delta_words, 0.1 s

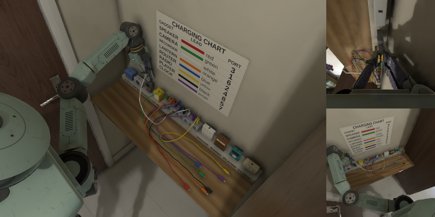R -69 818 855, 30 93 -20, 69 -7 72, 12. Base. Camera 960, 1 79 62, 100 -1 0

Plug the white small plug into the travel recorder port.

R down 4 tipaway 0 close 9
